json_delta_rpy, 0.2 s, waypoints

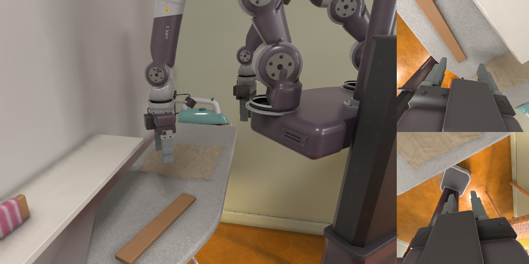R 341 40 1069, -3 -3 -100, 56 -83 1, 37. L 223 422 1060, 0 -1 -100, 99 -15 0, 73. Base. Camera -446 689 1410, 81 -46 -37, -49 -87 0

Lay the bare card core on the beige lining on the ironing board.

{"right": {"position": {"x": 11.2, "y": 13.1, "z": -43.8}, "rotation": {"roll": 0.4, "pitch": 0.1, "yaw": 7.5}, "grip": 0.31}, "left": {"position": {"x": -33.0, "y": 22.8, "z": -42.1}, "rotation": {"roll": 0.4, "pitch": 0.1, "yaw": 18.0}, "grip": 0.74}, "base": {"forward": 0.0, "left": -0.1, "turn_left": 0.0}}
